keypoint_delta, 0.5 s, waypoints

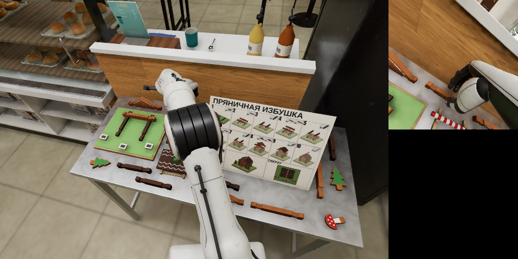R -126 781 750, -1 100 1, 26 0 97, 25, tips 21 43 177, 33 90 178, 9 90 178, -14 57 94, -30 56 84. Base. Camera 837, -7 80 60, 100 9 0

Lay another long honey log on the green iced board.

R502525499503501510497501489t500505500i500495500m500495500r500500499l500500500 B500500500
